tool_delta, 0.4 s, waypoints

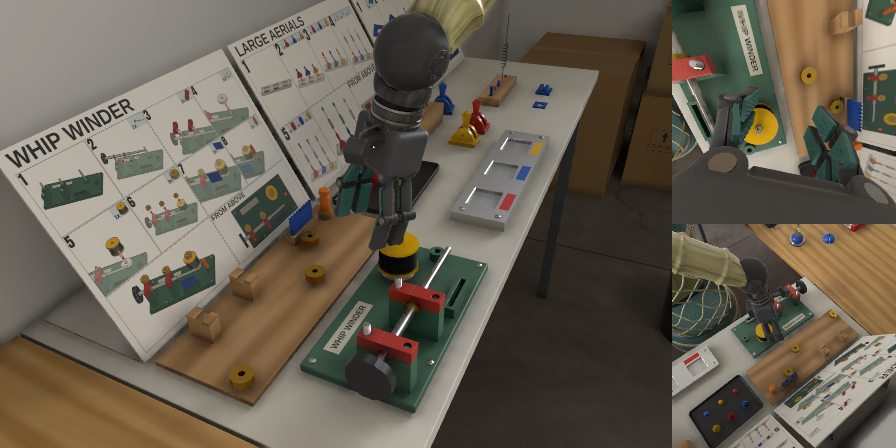R 23 429 663, -23 97 1, -54 -13 83, 70. Camera 537, -3 55 84, 100 5 0

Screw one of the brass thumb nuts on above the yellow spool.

R529521511510493432500
